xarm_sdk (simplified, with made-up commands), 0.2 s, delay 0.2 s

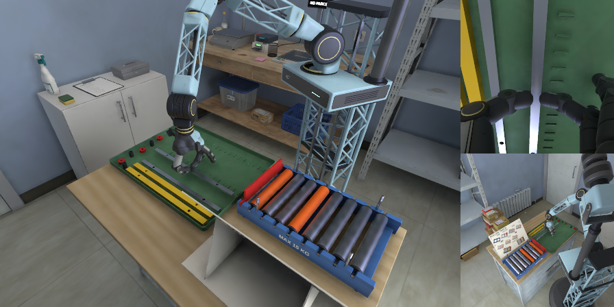R 704 119 34, -1 -1 -100, -88 -48 2, 8, tips 0 -18 159, 30 96 176, 0 13 161, -30 99 175. Base. Camera 860 930 715, -30 -74 -60, -93 38 0
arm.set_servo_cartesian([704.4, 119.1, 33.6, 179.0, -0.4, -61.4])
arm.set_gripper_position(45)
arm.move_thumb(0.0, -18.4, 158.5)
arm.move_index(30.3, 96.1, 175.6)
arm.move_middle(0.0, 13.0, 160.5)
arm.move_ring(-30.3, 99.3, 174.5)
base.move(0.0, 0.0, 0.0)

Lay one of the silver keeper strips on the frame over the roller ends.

arm.set_servo_cartesian([703.1, 122.0, 121.2, 179.1, -0.3, -61.4])
arm.set_gripper_position(0)
arm.move_thumb(0.0, -9.2, 153.1)
arm.move_index(30.3, 94.1, 176.6)
arm.move_middle(0.0, -1.7, 152.3)
arm.move_ring(-30.3, 94.7, 176.7)
base.move(-0.1, 0.0, 0.0)
